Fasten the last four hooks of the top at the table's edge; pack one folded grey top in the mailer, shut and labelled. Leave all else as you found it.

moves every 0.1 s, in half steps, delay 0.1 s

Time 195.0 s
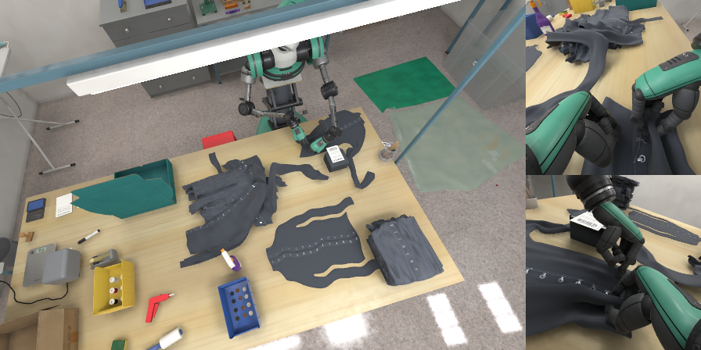C564 R546861485538592502523493403000t517538621i517556622m507544569r490540561l479540555e447836544 L554857471476591535575495566000t521456580i518452625m506457575r490460566l478461560e588812551

Rt503529486i505471485m500500497l500500498
Ri505472485m500500497r500501498l500501498
R500500498t504532484i507470483m500500497
R501500496t504533483i506469482m500501498r500501499l500501499
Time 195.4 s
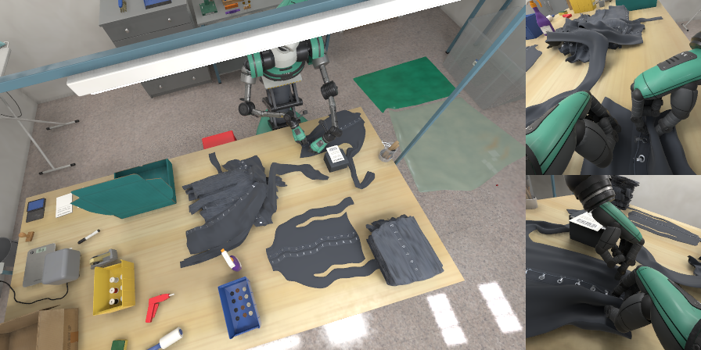C564 R546861484538592502523493403000t516538622i517555623m507544565r490540558l479540552e447836544 L554857471476591535575495566000t521456580i518452625m506457575r490460566l478461560e588812551

Rm500501498r499501499l500501499
Rt504533483i507468482
R501502498t504534482i507468481r500501499
Rr500501499
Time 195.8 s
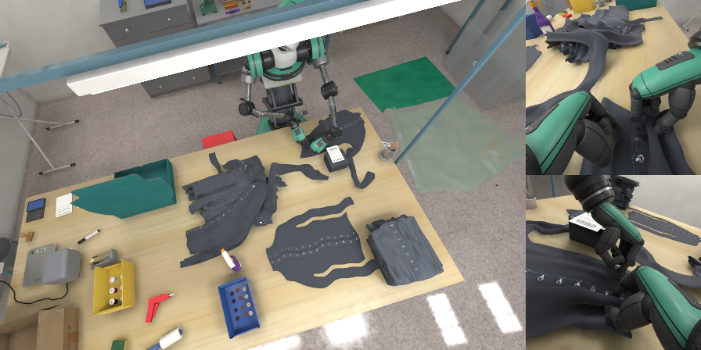C564 R546860484538592502523493403000t516538623i516555624m507545563r490541557l478541551e447836544 L554857471476591535575495566000t521456580i518452625m506457575r490460566l478461560e588812551

Rt504535482i507467481
Rr500501499
Ri507467480
R500502500t504536481i507466480
Ri507466479
hold
Rt504537480
Ri507466479
R500502502498500499500 L499502502502500501500
R500500502493502498500 L495504503504500501500
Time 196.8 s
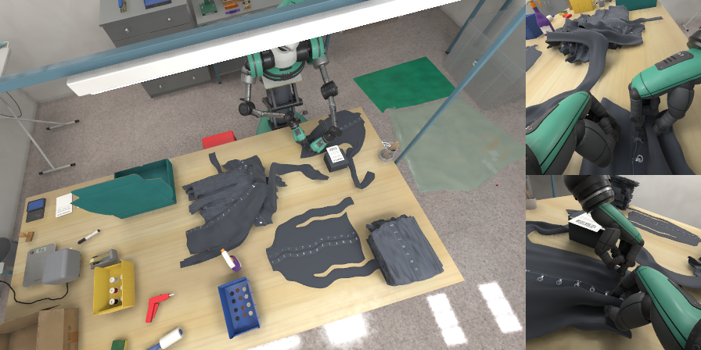C564 R546860483538592502523493403000t516537623i517555624m507545562r490543556l478542551e448836544 L554857471476591535575495566000t521456580i518452625m506457575r490460566l478461560e588812551

R500500502491502496500 L493506506507500502500
R500502502489502497500 L493504506507500502500
R499502502489502497500 L495506505507500502500
R501500504489500497500 L495506503504500501500
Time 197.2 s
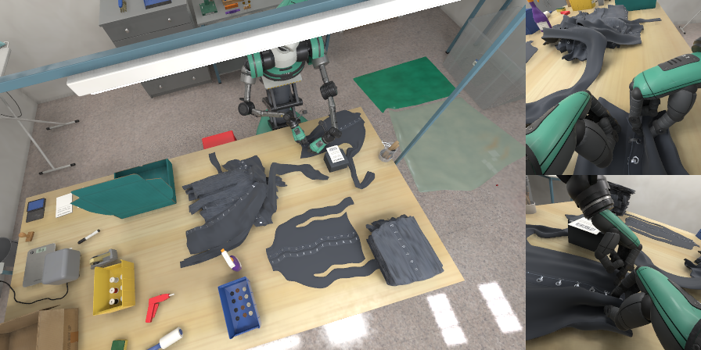C564 R546860483540592497521487403000t516538623i517555625m507545562r490543556l478542551e446837546 L553858472475589538575493566000t521456580i518452625m506457575r490460566l478461560e587812550

R500500502491500498500 L497510503
R500500502491502498500 L499510502502500500500
R499500502491502496500 L500510502
R499500502489502497500 L500506500
